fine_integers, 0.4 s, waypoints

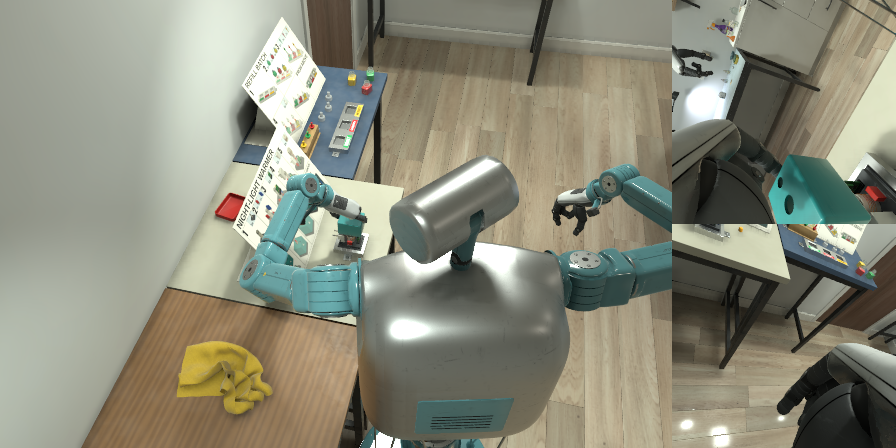R 390 -376 191, -21 -6 -98, 81 56 -21, 25, tips 15 19 124, 15 75 126, 6 43 74. L 504 204 131, 41 -11 -91, 27 96 0, 42, tips 15 -9 125, 15 -89 126, 6 -44 63. Base. Camera -577 187 1419, 64 3 -77, -1 -100 -6
39036,-37626,19117,-13932,-26280,2239,2455,1465,1933,12409,1514,7466,12554,585,4308,7422,50361,20382,13146,3656,26821,-807,4196,1536,-938,12457,1543,-8875,12576,642,-4393,6321,0,0,0

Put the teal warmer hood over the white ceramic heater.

39029,-37629,19115,-13932,-26279,2237,2419,1461,1944,12410,1505,7432,12550,573,4342,7381,50366,20389,12149,3625,26835,-792,2734,1615,-2579,12344,1632,-7189,12561,644,-4396,6312,15,-3,1
